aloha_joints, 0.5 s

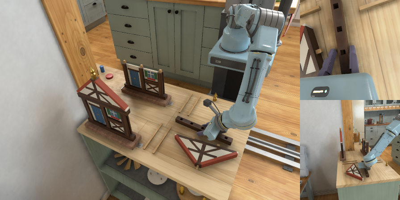R joints -24 68 -13 76 -53 70 -65, 641 47 15, -4 -69 -72, -100 6 0, 36. Torso joints 474. Base. Camera 1226 211 716, -60 -44 -67, -52 85 -9
[-0.422, 1.184, -0.227, 1.320, -0.920, 1.216, -1.137, 0.50, 0.474, 0.000, 0.000, 0.000]

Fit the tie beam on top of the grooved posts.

[-0.422, 1.183, -0.227, 1.321, -0.921, 1.215, -1.137, 0.00, 0.474, 0.000, 0.000, 0.000]
